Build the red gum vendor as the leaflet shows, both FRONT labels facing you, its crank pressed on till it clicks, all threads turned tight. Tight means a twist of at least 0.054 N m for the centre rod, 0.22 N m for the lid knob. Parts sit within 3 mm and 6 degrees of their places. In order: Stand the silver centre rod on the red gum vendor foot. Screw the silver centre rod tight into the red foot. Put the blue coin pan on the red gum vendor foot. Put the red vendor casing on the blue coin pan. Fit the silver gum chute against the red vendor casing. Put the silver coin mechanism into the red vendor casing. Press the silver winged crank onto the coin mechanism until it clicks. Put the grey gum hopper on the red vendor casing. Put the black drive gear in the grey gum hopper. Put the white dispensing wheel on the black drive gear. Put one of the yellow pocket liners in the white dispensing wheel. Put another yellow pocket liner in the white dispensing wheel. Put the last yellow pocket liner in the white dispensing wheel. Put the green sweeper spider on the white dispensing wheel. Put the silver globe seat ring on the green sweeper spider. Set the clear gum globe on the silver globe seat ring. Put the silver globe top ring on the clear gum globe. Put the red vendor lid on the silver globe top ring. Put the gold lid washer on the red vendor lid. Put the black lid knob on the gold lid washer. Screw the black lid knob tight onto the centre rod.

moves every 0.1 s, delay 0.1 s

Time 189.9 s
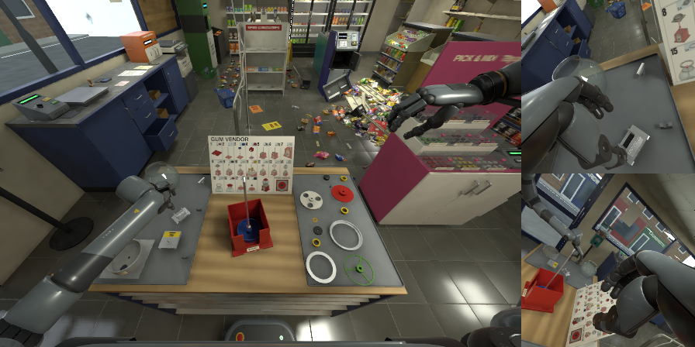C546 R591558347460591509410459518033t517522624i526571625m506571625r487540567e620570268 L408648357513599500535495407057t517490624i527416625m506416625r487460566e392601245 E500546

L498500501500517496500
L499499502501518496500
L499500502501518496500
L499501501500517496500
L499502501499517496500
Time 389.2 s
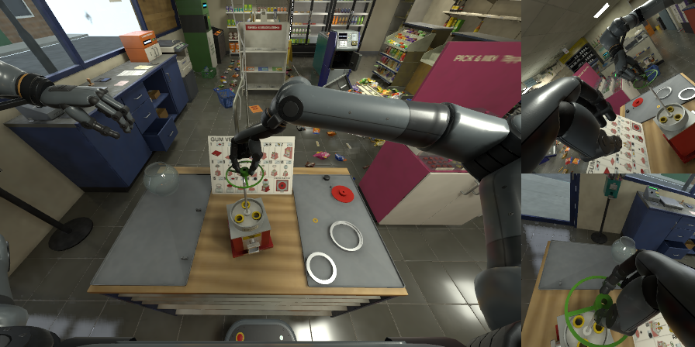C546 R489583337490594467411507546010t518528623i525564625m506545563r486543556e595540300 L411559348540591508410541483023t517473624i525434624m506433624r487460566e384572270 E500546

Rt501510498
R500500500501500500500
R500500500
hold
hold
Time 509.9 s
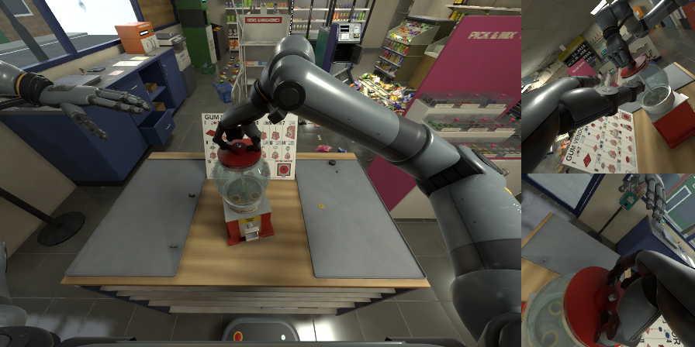C545 R487567338499600506403497525018t516522608i526568609m506545564r486542557e588557305 L411558348539591509410540483051t583425589i533361601m506355609r479366607e383572271 E500546

Lt485487495i500502502m500496495r499494495
Lt494504505i497524519m500519514r501507506
Lt493519511i494555530m500568521r505546521
Lt484533511i492577523m500599491r508588503
Lt472543504i493568508m500582461r507589465
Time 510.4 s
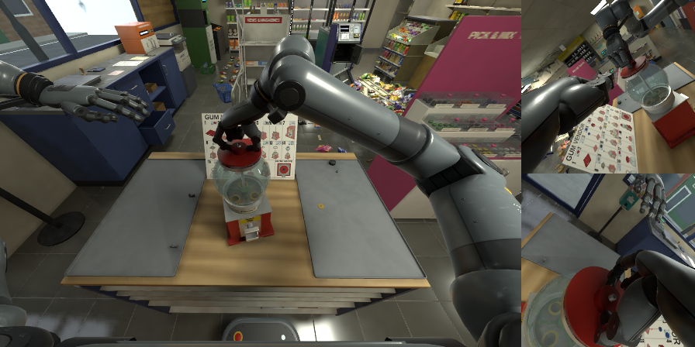C545 R487567338499600506403497525018t516522608i526568609m506545564r486542557e588557305 L411558348539591509410540483000t558409584i529393623m506392625r481385616e383572271 E500546

Lt469540496i496541498m500542452r504555448
Lt478526493
Lt488513494i500503499
Lt492503496i500499500r500500496
L500503503499499499500t497501497i500504499
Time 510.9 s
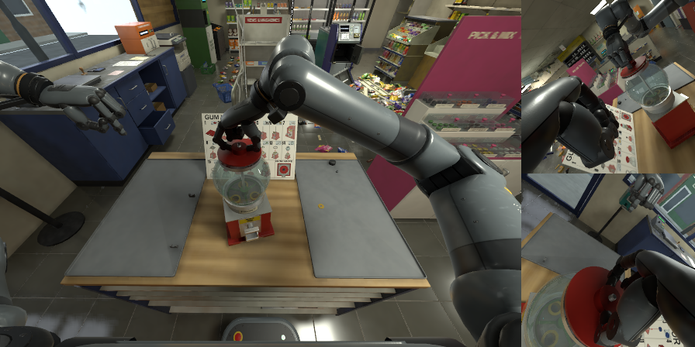C545 R487567338499600506403497525018t516522608i526568609m506545564r486542557e588557305 L411558348539591509410540483000t526455582i524449625m506456575r487460568e383572271 E500546

R497503502 L502505504498498499500i500504499
R498502502 L507509505495498498500
R499501501 L513514507492496496500i500501500
R499500501 L518519509489494495500
L523523510487493494500
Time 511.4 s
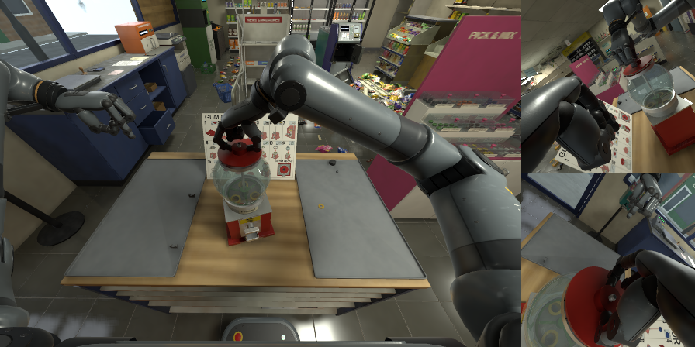C546 R487567338499600505403497525018t516522608i526568609m506545564r486542557e589557304 L416563349543590502413542474000t524456580i524452624m506456575r487459567e384574270 E500546

R500500500 L525524510486493493500
L525524510486492493500
R499500501t502510497 L525524510486492494500
L526525509485492493500
L526525509485492493500
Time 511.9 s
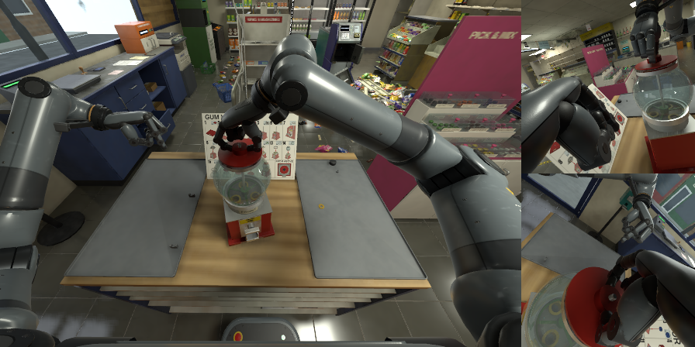C546 R487567338499600505403497525018t516522608i526569609m506545564r486542557e589557304 L431576354555582485424541450000t524456580i524452624m506456575r487459567e387581271 E500546

L526526510485492493500
L527526510485492493500e506511499
L527526510485491494500
L526525509486491494500
L526525509486492493500
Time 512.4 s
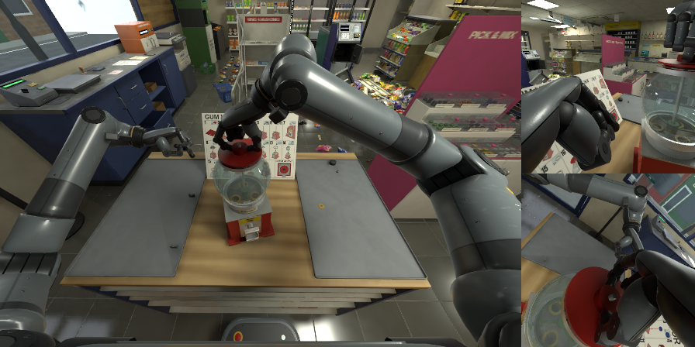C546 R487567338499600505403498525018t516522608i526568609m506545564r486542557e589556304 L446589359568568472438532428000t524456580i524452624m506456575r487459567e391588271 E500546

L526526508486492493500
L526525506487492494500
L524521502489494495500
L521517497492496496500
L519515491495497498500
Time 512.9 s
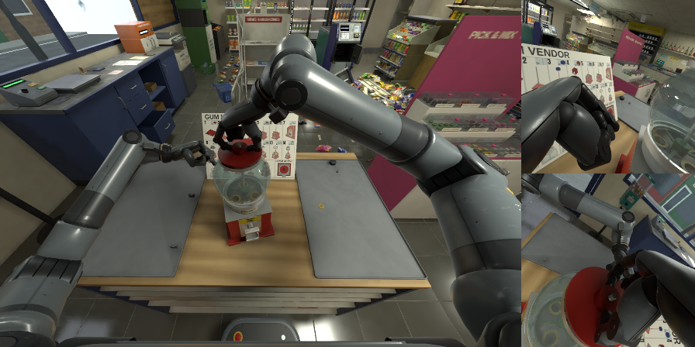C546 R487567338499600505403498525018t516522608i526568609m506545564r486542557e589556304 L461601361579552466451519415000t524456580i524452624m506456575r487459567e397595271 E500546

L518512487
L516510485500499500500
L513508486
L510506490
L506504494
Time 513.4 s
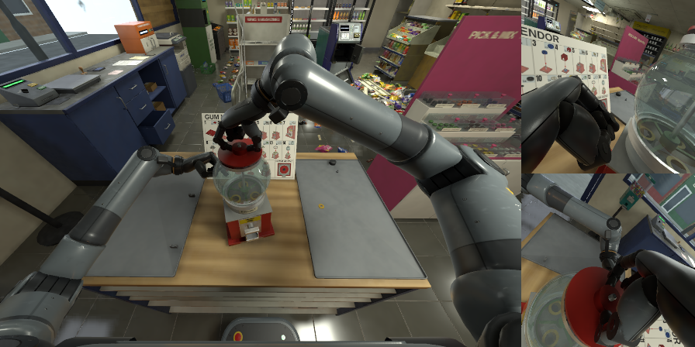C546 R487567338499600505403498525018t516522608i526568609m506545564r486542557e589556304 L470607354580550467453517413000t524456580i524452624m506456575r487459567e397600264 E500546

L503502496
hold
L500501500
hold
hold
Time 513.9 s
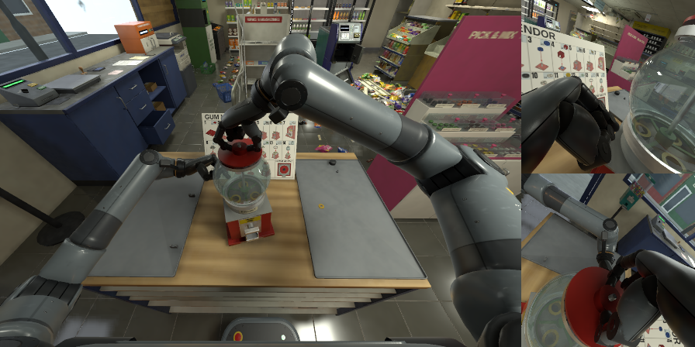C546 R487567338499600505403497525018t516522608i526568609m506545564r486542557e589556304 L471608353580550467453517413000t524456580i524452624m506456575r487459567e397601263 E500546

L500500499
L502500498
L503500497
L503501496
Rt503510497 L502501497
L502500498
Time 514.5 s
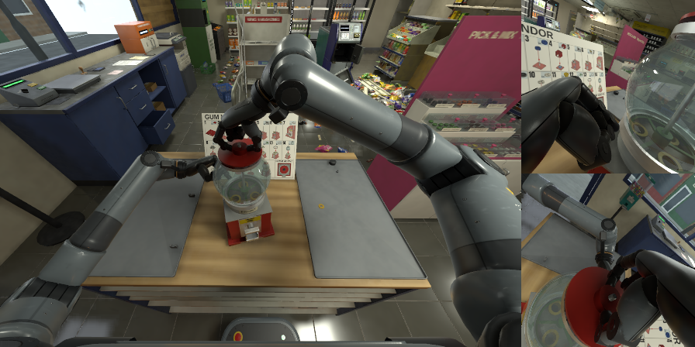C546 R487567338499600505403497525018t516522608i526569609m506545564r486542557e589556304 L473608351580550467453517413000t524456580i524452624m506456575r487459567e397601262 E500546

hold
L501500499
Li500501500
hold
hold
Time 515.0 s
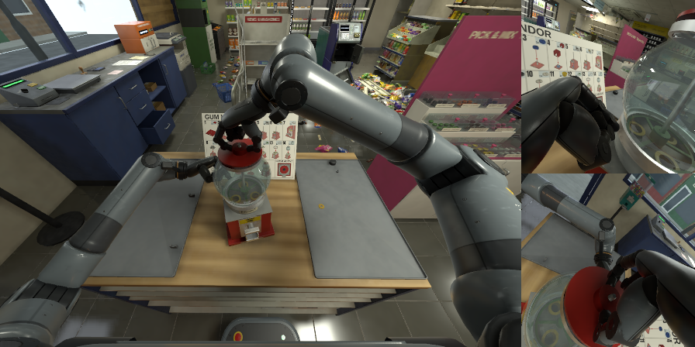C546 R487567338499600505403497525018t518522608i526568609m506545564r486542557e589556304 L473608351580550467453517413000t524456580i524452624m506456575r487459567e397601261 E500546

Li500502499
L500500499
Li500502499
L501500499i500499500
Li500499501
Li500498501
Li500498501
Li500501500
hold
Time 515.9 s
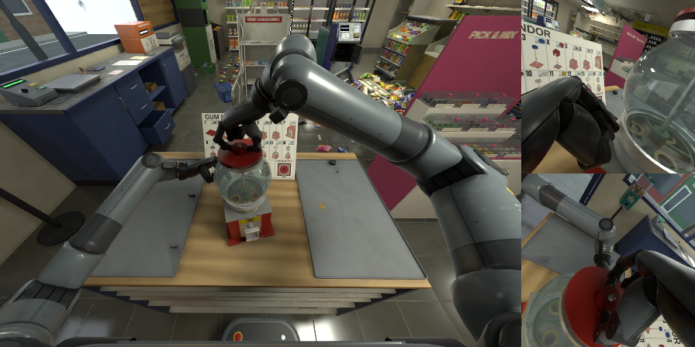C546 R487567338499600505403497525018t518522608i526568609m506545564r486542557e589556304 L474608350580550466453517413000t524456580i524453624m506456575r487459567e397601261 E500546

R500500500501500500500 Li500502499
R500501499
R500503499 Li500501500
R500504500500500501500 Li500499500
R500504500
R500503500
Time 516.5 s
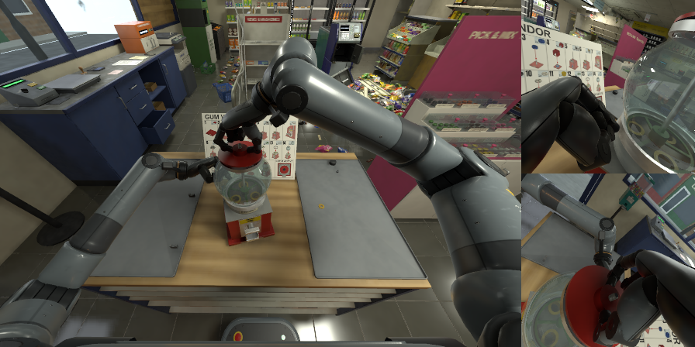C546 R488568338498600506403496525018t518522608i526568609m506545564r486542557e590557303 L474608350580550466453517413000t524456581i523453624m506456575r487459567e397601261 E500546

R500503500500500499500
hold
Rt500510496
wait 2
R500502500501500499500
R500501500502500498500
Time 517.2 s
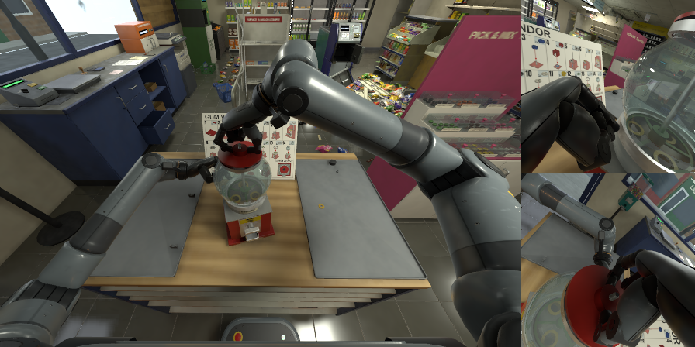C546 R488568338498600507403496525018t517523608i526569609m506545564r486542557e590558303 L474608350580550467453517413000t524456581i523453624m506456575r487459567e397601261 E500546

R500499500502500497500
R500497500503500497500
R500497500503500497500
R500497500
R499498500501500499500
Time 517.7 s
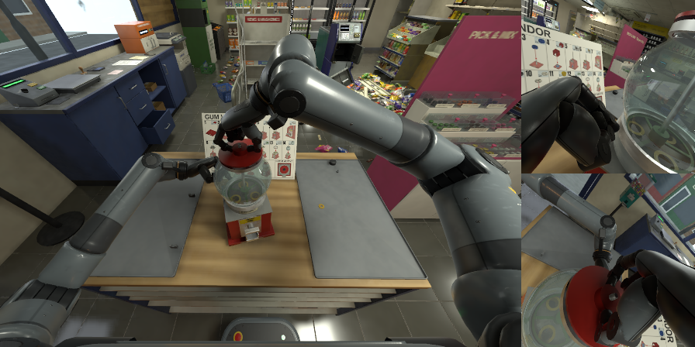C546 R488567338502599511403499525018t517523607i526569609m506545564r486542557e589556304 L474608350580550466453517413000t524456581i523453624m506456575r487459567e397601261 E500546

hold
hold
R500499500
R500499500500500501500
R500500500500500502500
R500501500500500502500
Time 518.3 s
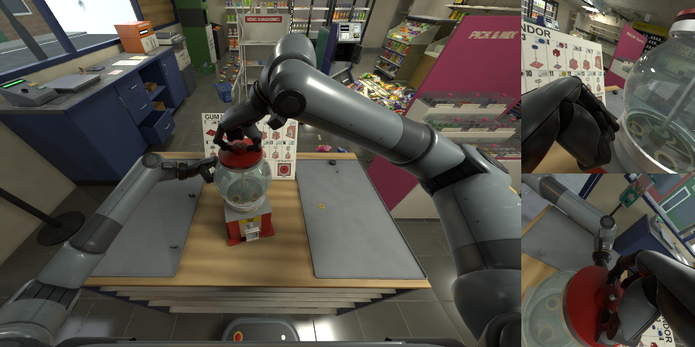C546 R488567338501599512403498525017t516523607i526569609m506545564r486542557e589556304 L474608350580550466453517413000t524456581i523453624m506456575r487459567e397601261 E500546

R500502500500500502500
R500503500499500502500
R500502500
R500501500
hold
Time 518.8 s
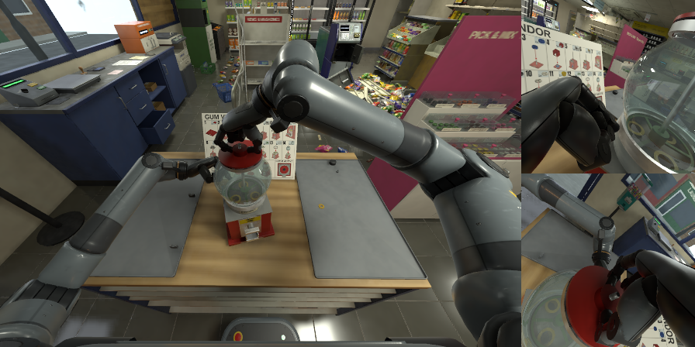C546 R488568338498599511403495525017t516523607i526569609m506545564r486542557e590557303 L474608350580550466453517413000t524456581i523453624m506456575r487459567e397601261 E500546

hold
R500502500
R500503500
R500502500
hold
hold
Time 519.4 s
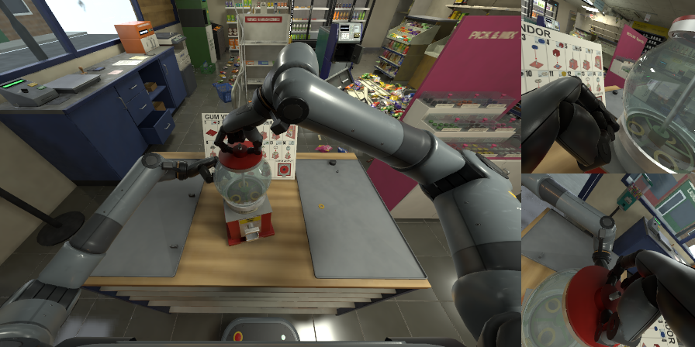C546 R488569338498599511403495525017t516523607i526569609m506545564r486542557e591558303 L474608350580550467453517413000t524456581i523453624m506456575r487459567e397601261 E500546

R500501500t501504499i500495499 L499500501
Rt500501500i500499500 L497500503
R500498500t500499500i500501500 L492498507
R500493500t500498500i500502500 L488495512
R501485500t500497500i500502500e501489501 L482491517
R505478499t500497500i500503500 L477488520501501501500
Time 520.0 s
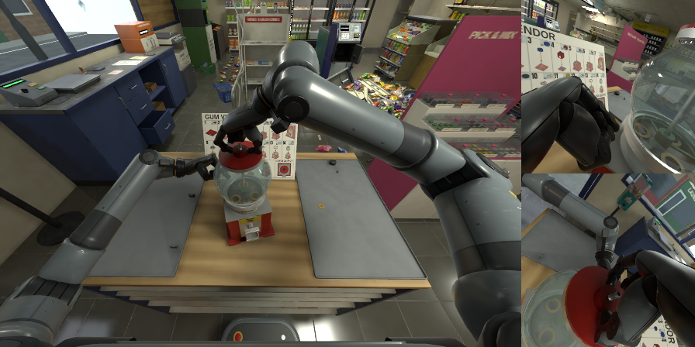C546 R488568338498599511403495525020t516522608i526571610m506545564r486542557e591557303 L471607354580550467453517413000t524456581i523453624m506456575r487459567e397600263 E500546

R516476497t500494500i500506500m500499504r500499504 L473483517504502502500
R526479495m500500506r500499505 L472479512507504503500
R534484493t501497500m500500506r500499505 L473476504510505505500
R538487492m500500506r500499505 L474474497513507506500
R530492494m500499505r500499505 L474475493514508506500
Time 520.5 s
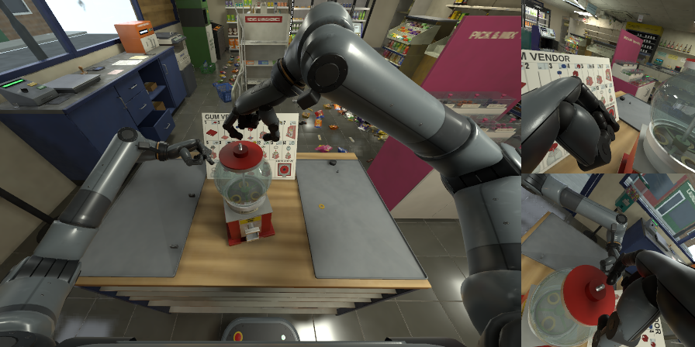C546 R498557336498599512403495525029t516516608i527577609m506545569r487541561e598552299 L456597361576557468448523418000t524456581i523453624m506456575r487459567e396594270 E500546

R518495496m500499504 L473475492514508506500e489485499
R507498499 L473476492514507506500e488485498
R501500500 L473476491514508506500
L474477491514508507500
L475476491514508507500
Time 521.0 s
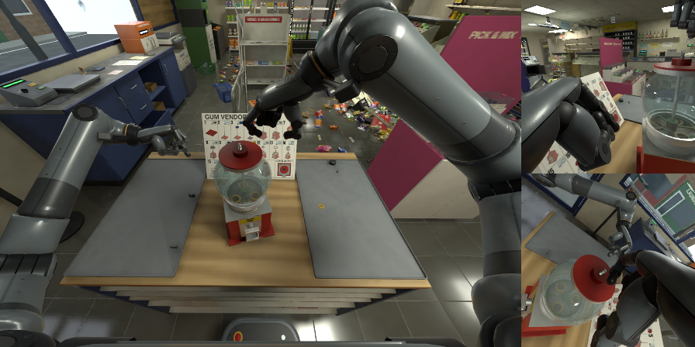C546 R507555334498599511403495525028t517516608i527577609m506544574r487540566e604552294 L441584357564573476433537435000t524456581i523453624m506456575r487459567e390586270 E500546

L475475490515508506500
L474474490515508506500
L474475490514508507500
L474476491514508507500
L475477491514508506500
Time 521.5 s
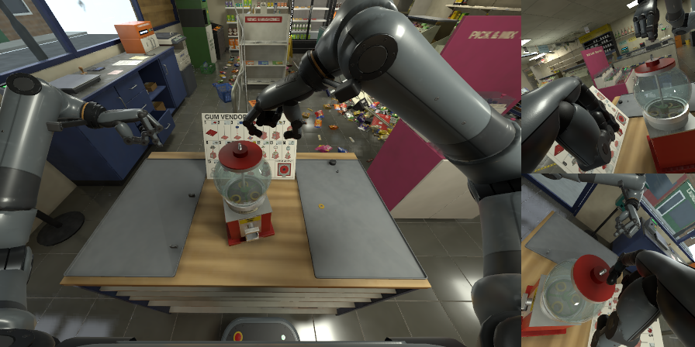C546 R507554334498599511403495525028t517516608i527577609m506544575r487540566e603552294 L426571352551586491420543457000t524456581i523453624m506456575r487459567e386579270 E500546

L475477491513508506500
L478480491512507506500
L482484493510505505500
L488489495507504503500
L493493497504503502500
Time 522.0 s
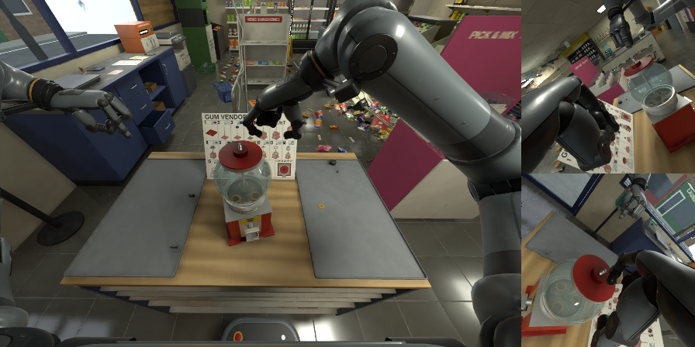C546 R507555334498599511403495525028t517516608i527577609m506544575r487540566e603552294 L413560348541591507412542479000t524456581i523453624m506456575r487459567e383573270 E500546

L497497499
L499499500
hold
hold
R504502501500499500500
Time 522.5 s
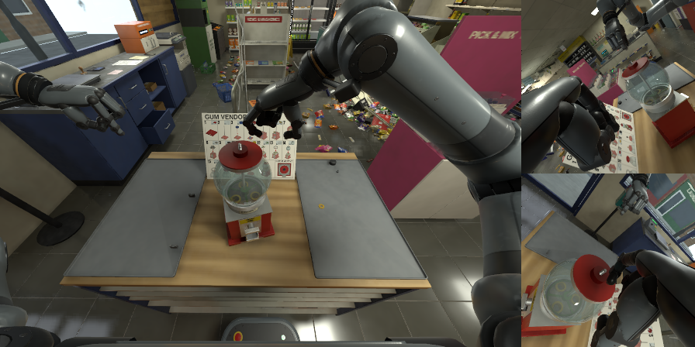C546 R507555334498599511403495525028t517516608i527577609m506544575r487540566e603552294 L411558347540591509410541483000t524456581i523453624m506456575r487459567e383572270 E500546

R509505503500498500500t500503500i500498500
R517506506499497500500t500505500i500496500
R525504508498496500500
R533501511498495500500t500502500i500497499
R540499513498494499500t501506499i500493498m500500498r500500498
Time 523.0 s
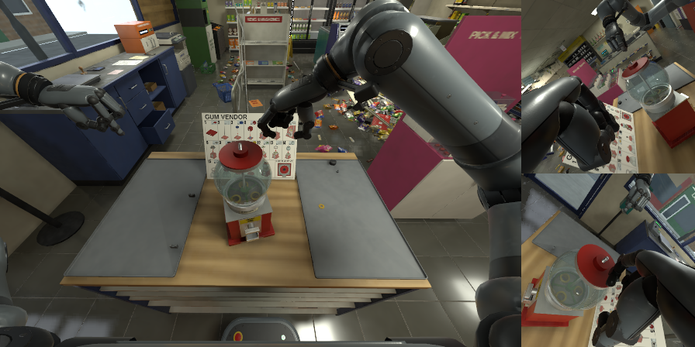C546 R516557337498599510402496520022t517520608i526574609m506544575r487540566e607554291 L411558347540591509410541483000t524456581i523453624m506456575r487459567e383572270 E500546

R545496515497494499500t500500499i500499500m500500501r500500501
R546495516497493499500t500503499i499495499m500500499r500500499
R545501515497493498500t499498501i500502501m500500501r500500501
R542510514497494498500t500499501
R535521512497495499500
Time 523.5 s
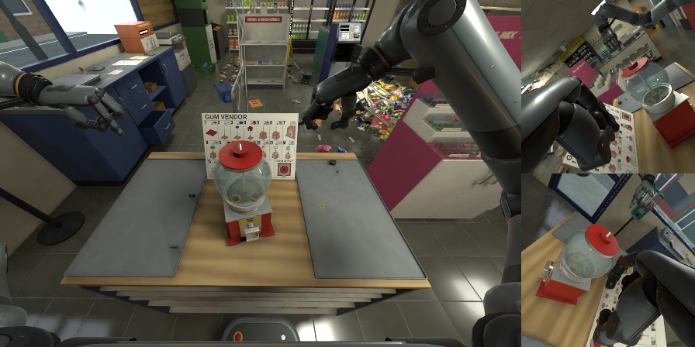C546 R541557345498600505400498507018t517522607i526570609m506544574r487540566e612555285 L411558347540591509410541483000t524456581i523453624m506456575r487459567e383572270 E500546

R528530510498496499500
R522539507499496499500e507511488
R516544505499497499500
R512547504499498499500
R510548503 L500500500
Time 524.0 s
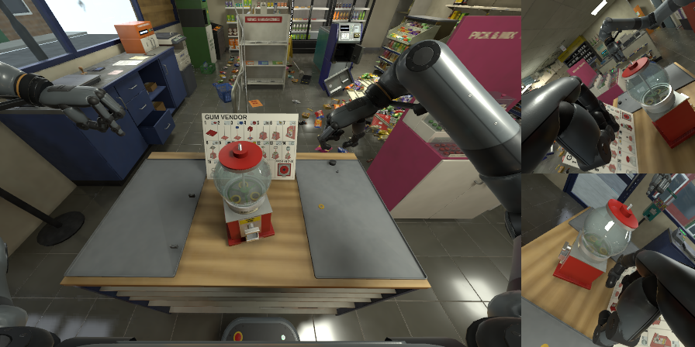C546 R554577349499600502400499500020t517521608i526572609m506544575r487540566e615561280 L411559347540591509410541483000t524456581i523453624m506456575r487459567e383572270 E500546

R509549503500499500500
R509550503499498500500
R509550503
R508550502500499499500
R507551502500499499500
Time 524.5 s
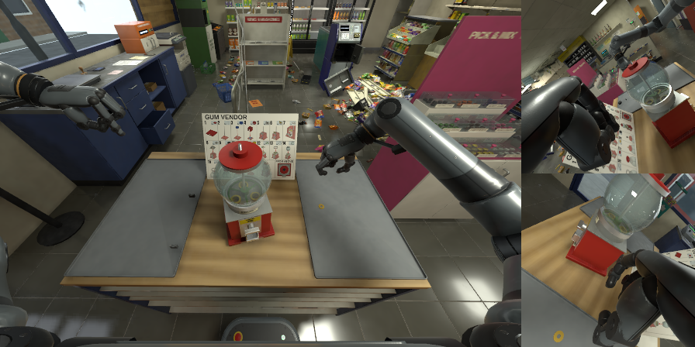C546 R559605351499600500400499498020t518521608i526572609m506544575r487540566e616571275 L411559348540591509410541483000t524456581i523453624m506456575r487459567e383572270 E500546

R507551502e497514496
R508551502500499500500
R507547502
R506542502500499500500
R505533502
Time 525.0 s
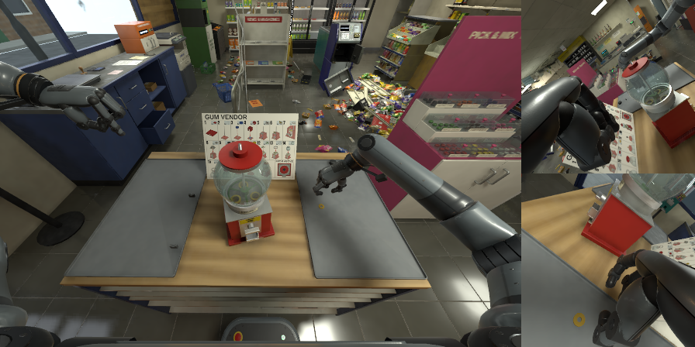C546 R563632352499600500400499496020t518521608i526572609m506544575r487540566e613580273 L411558348540591509410541483000t524456581i523453624m506456575r487459567e383572270 E500546

R503522501
R502514500
R501506499
R500502499
hold
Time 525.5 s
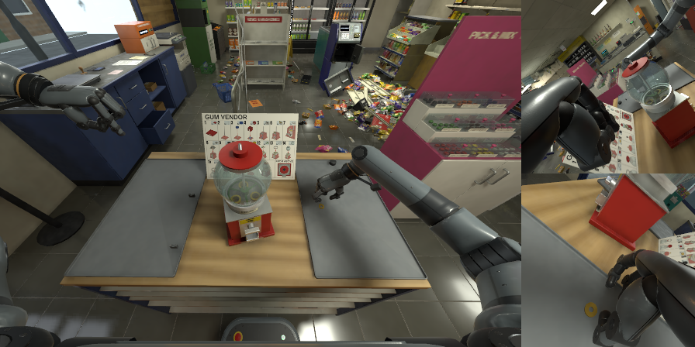C546 R564641353500600500400500496020t518521608i526572609m506544575r487540566e611584273 L411558348540591509410541483000t524456581i523453624m506456575r487459567e383572270 E500546

hold
R500508501500499500500
R500518502
R499525502
R500527502
R500520501
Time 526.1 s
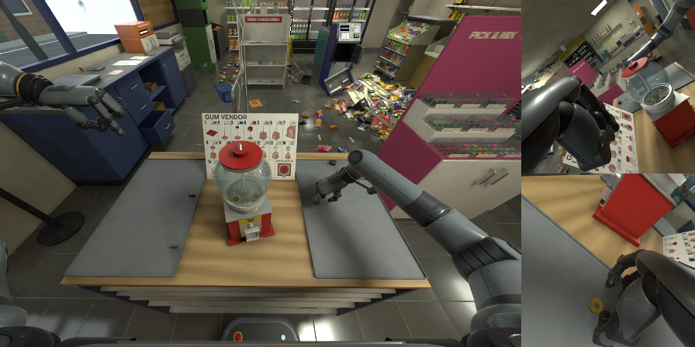C546 R564648353500600500400500495020t518521608i526572609m506544575r487540566e608587274 L411558348540591509410541483000t524456581i523453624m506456575r487459567e383572270 E500546

R500511500
hold
hold
hold
hold
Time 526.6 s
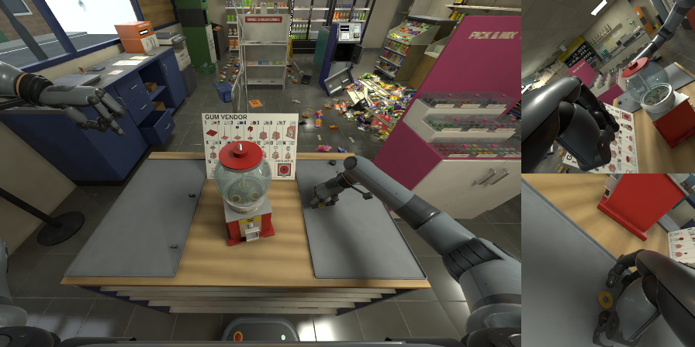C546 R564654354500600500400500495020t518521608i526571609m506544575r487540566e607589274 L411558348540591509410541483000t524456581i523453624m506456575r487459567e383572270 E500546

Rt500505500i500495500
hold
hold
Ri500495500
Rt500501500i500495500
Rt500502500i500495500
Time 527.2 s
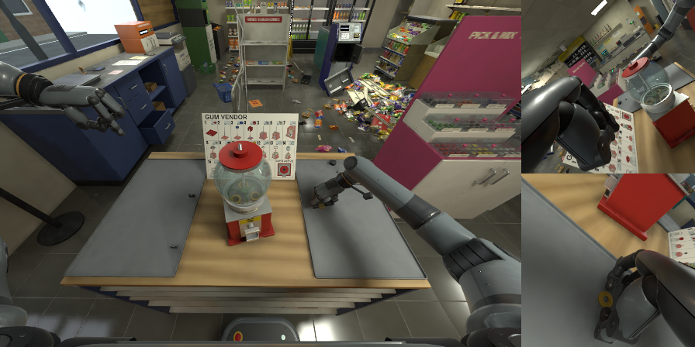C546 R564654354500600500400500495012t518526608i526565609m506544575r487540566e607589274 L411558348540591509410541483000t524456581i523453624m506456575r487459567e383572270 E500546

Rt500503500i500495500
R500501500t500504500i500495500
Ri500495500
Rt500500499i500499499
Rt500502498i500497498m500500499r500500499
